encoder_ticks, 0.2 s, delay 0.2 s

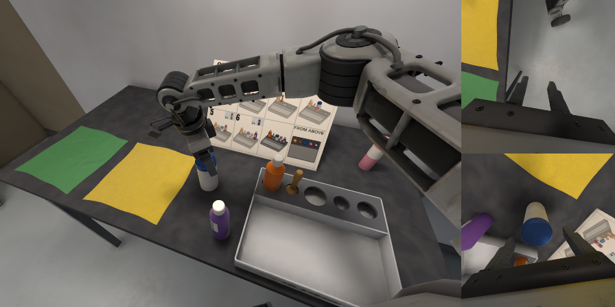R joints 92 6 -106 78 -90 85 -29, 467 -17 126, 3 -19 -98, 98 17 0, 95. L joints 120 96 -110 128 -86 99 -87, 291 380 223, 0 0 -100, -87 50 0, 40. Torso joints 441. Base. Camera 118 -15 513, 67 -13 -73, -19 -98 0
3099,2116,845,2930,1028,3019,1722,95,3411,3140,799,3509,1069,3179,1061,40,441,0,0,2048

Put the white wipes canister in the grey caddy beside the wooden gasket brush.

3064,2107,825,2913,1002,2988,1724,95,3411,3140,799,3509,1069,3179,1061,40,441,0,0,2048
